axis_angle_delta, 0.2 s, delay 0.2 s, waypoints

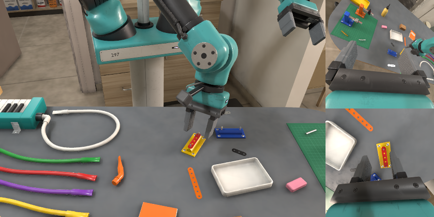R 708 -30 830, 24 -25 -94, -72 -70 0, 44. L 595 308 995, 85 -26 -45, -12 -94 30, 94. Camera 1155 -254 1269, -76 22 -61, 28 96 0

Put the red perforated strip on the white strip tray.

right position: -0.7 -0.8 -3.2; rotation: -0.84 -0.35 -0.40 0.5; gripper: 2.2
left position: 0.0 0.0 0.0
